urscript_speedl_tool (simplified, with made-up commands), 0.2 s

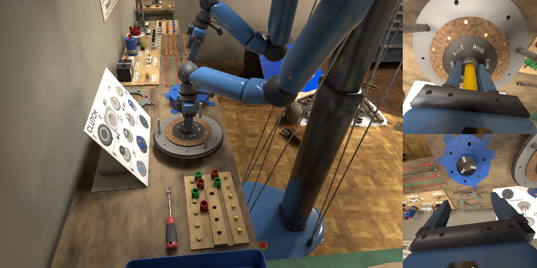R -40 461 1155, -33 94 10, 8 13 -99, 94. L -42 639 851, -2 100 0, 13 0 -99, 37. Base. Camera 742, 1 63 78, 100 -1 0

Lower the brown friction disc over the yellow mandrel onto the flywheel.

right: speedl(in_tool([0.001, -0.001, -0.001, 0.00, 0.00, 0.00]), a=5)
right: rq_move(0)
left: speedl(in_tool([0.000, 0.000, 0.002, 0.00, 0.00, 0.00]), a=5)
left: rq_move(123)
set_base([0.000, 0.000, 0.00])
